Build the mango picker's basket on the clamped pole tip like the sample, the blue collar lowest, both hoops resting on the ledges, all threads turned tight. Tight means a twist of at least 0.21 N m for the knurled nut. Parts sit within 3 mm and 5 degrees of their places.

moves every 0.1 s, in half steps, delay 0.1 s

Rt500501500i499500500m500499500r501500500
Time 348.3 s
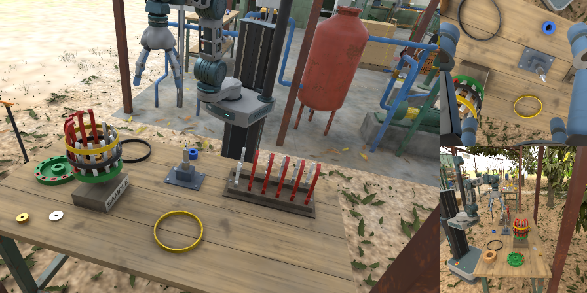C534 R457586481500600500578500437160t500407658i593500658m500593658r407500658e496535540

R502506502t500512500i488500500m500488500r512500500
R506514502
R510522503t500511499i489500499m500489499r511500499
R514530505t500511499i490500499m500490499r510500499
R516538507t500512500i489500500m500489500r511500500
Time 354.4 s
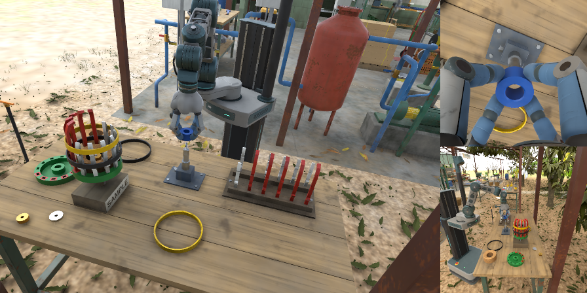C534 R484628458500600501580500439039t500472657i530500657m500530657r471500657e491541526

hold
hold
R502516500
R502532502
R502544502
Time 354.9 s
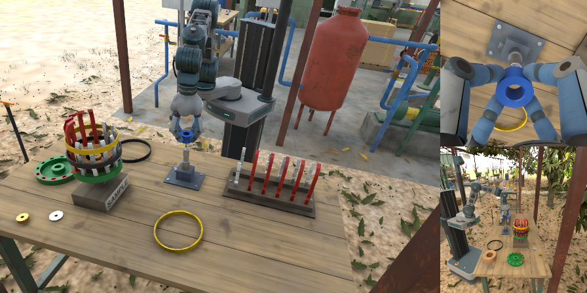C534 R484630456500600500580500440039t500472657i530500657m500530657r471500657e491541525

R500544500
R500538500
R500532500m501484494
R500532500
R500540500m501484494
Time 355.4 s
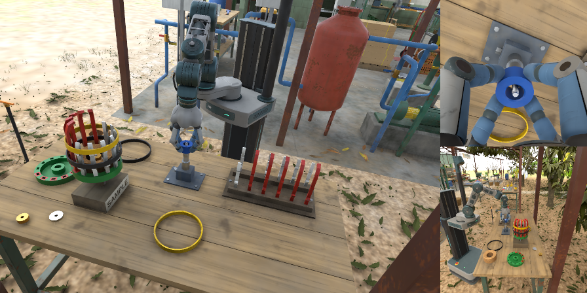C534 R484640457500600500580500440039t500472657i530500657m500530657r471500657e491543521

R500542500m501484494
R500540500m501484494
R500530500m501484494
R500520500m502484494
R500510500m502484494
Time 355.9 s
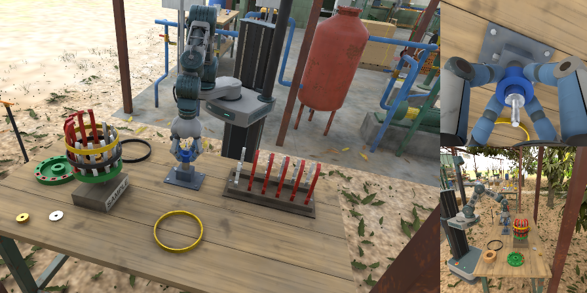C534 R484650457500600500580500440039t500472657i530500657m500530657r471500657e490546517

Rm502484494
Rm502484494
Rm502484494
Rt500507497i488500495m501488495r511500495
Rt500502500i496500499m500496499r504500499
R500498500500502500500t500499500i501500500m500501500r499500500
R500498500500504500500t500497500i503500500m500503500r497500500
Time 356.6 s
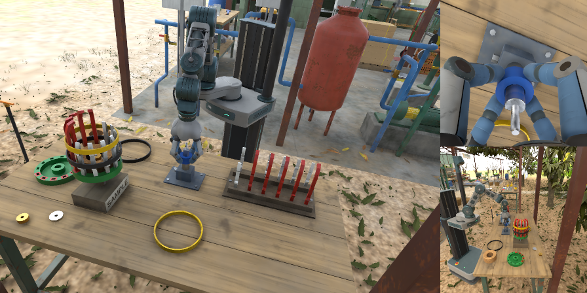C534 R484652457500600500580500440040t500471657i530500657m500531657r471500657e490547516

R500494500t500495500i505500500m500505500r495500500
R500474500500502500500t500482500i516500500m500517500r483500500
R500450500t500482500i516500500m500516500r482500500
R500422502
R500406502
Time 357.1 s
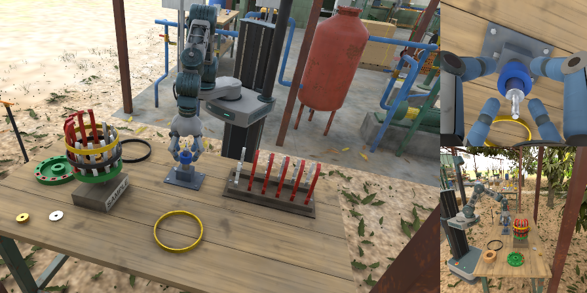C534 R484646456500600500578500438071t500455658i544500658m500545658r456500658e491545519

R496412504t500499500r498500500
R491430511
R476458533502504500500
R457484561500510500500
R441502584500514500500
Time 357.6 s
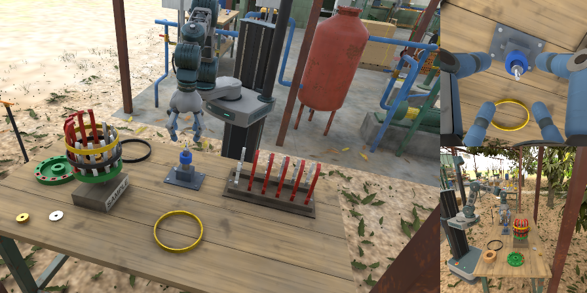C534 R482626460500600500578500437080t500450658i549500658m500550658r450500658e491540529

R432510596500514500500
R428516600502514500500
R428520602502514498500
R428524602502516500500
R426526601500516500500
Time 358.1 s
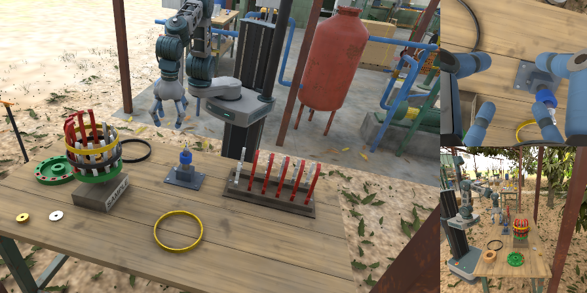C534 R464629485500600500569499427080t500450658i549500658m500550658r450500658e484536548

R426526599500516500500
R426526599502516500500
R428528598502516500500
R428528598500516500500
R426528601500516502500
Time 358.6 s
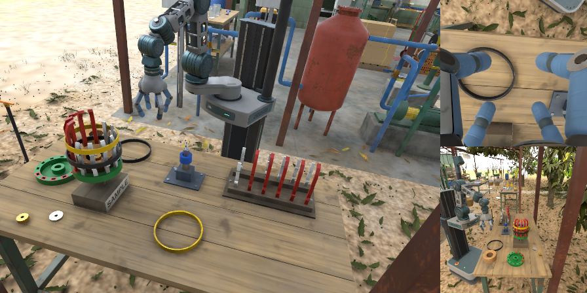C534 R444637511501600500557499418080t500450658i549500658m500550658r450500658e479535562

R426526599502516502500
R428526598502514500500
R428524598500516500500
R430522596500516502500
R435520586500514502500e462510532
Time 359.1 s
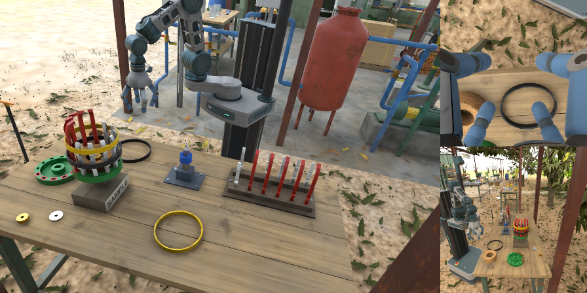C534 R424644538501600500545499411080t500450658i549500658m500550658r450500658e471536571

R450518567500510500500e466510528
R465512548500508500500
R481506525502504502500
hold
hold
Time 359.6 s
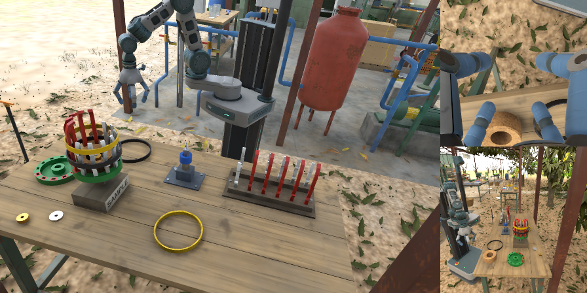C534 R411648554501600500537499407080t500450658i549500658m500550658r450500658e463538577

hold
hold
hold
B502500494
B505500484
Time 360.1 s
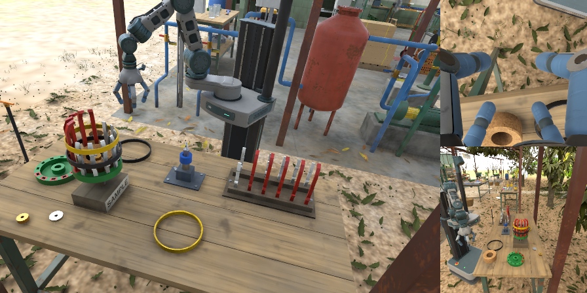C534 R411648554500600500537500407080t500450658i549500658m500550658r450500658e464538577

B509500472
B512500461
R500500502 B515499451
B518499442
R498500502 B520499436
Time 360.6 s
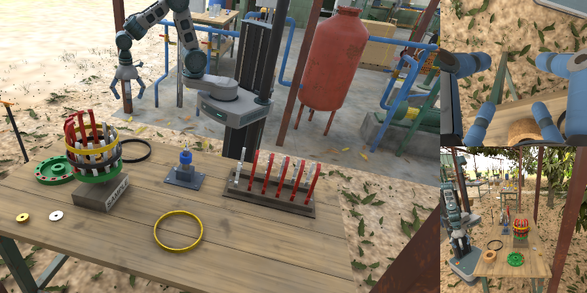C534 R403648567500600500523500403080t500450658i549500658m500550658r450500658e459538581

B522499431
R500500502 B523498426
B524498423
B524498423
B524498425
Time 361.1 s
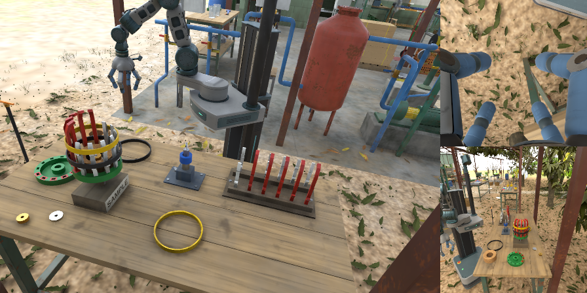C534 R392648596500600500496500400080t500450658i549500658m500550658r450500658e449538594

B524498427
B523498431
B520499436
B518499444
B515499451
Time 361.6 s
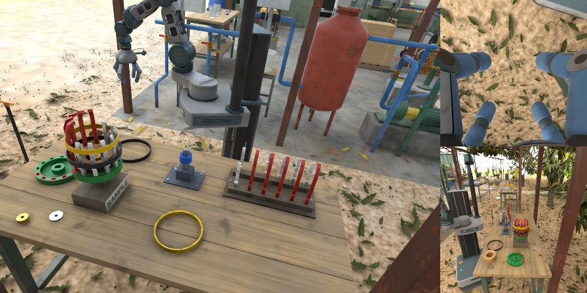C534 R388648625500600500469500405080t500450658i549500658m500550658r450500658e443538608

R498500498 B513499460
B509499471
B506499483
R500498496
B501500503
